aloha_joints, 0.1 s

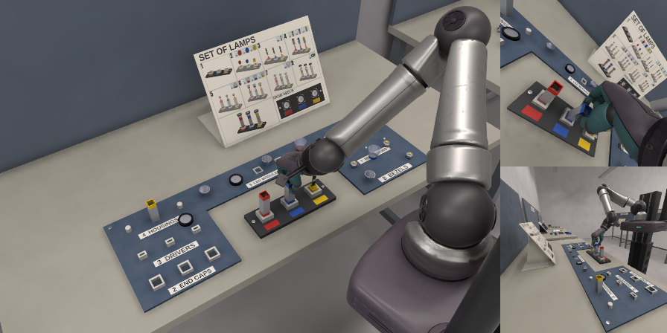R joints 53 62 57 129 -137 52 107, 470 -26 78, 2 -7 -100, 99 -14 3, 5, tips 15 34 124, 16 63 125, 6 45 63, -10 43 56, -22 41 51. Torso joints 807. Camera -89 574 962, 55 -46 -70, -67 -75 -3
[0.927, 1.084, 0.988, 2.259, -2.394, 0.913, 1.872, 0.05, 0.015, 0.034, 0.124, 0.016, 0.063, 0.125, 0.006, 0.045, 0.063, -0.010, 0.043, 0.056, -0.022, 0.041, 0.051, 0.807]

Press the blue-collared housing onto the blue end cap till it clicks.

[0.919, 1.117, 0.967, 2.249, -2.427, 0.925, 1.884, 0.00, 0.018, 0.059, 0.113, 0.020, 0.038, 0.115, 0.006, 0.045, 0.063, -0.010, 0.043, 0.055, -0.021, 0.041, 0.051, 0.807]
